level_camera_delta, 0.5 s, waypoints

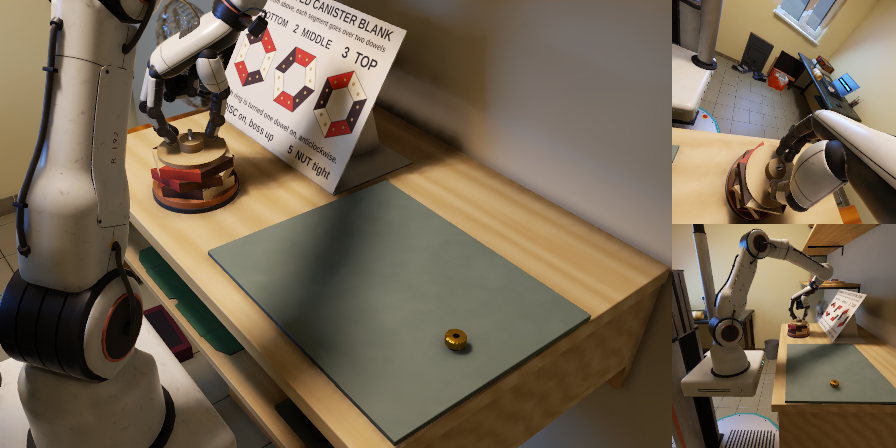R -232 543 1043, 0 100 -1, -99 0 -12, 43, tips 21 35 177, 34 99 178, 9 99 178, -14 56 89, -31 55 83. Base. Camera 661, 1 57 82, 100 -2 0

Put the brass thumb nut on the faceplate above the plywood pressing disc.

R500468501500500500501t500500500m500500500r500501504l501500501 B500500500
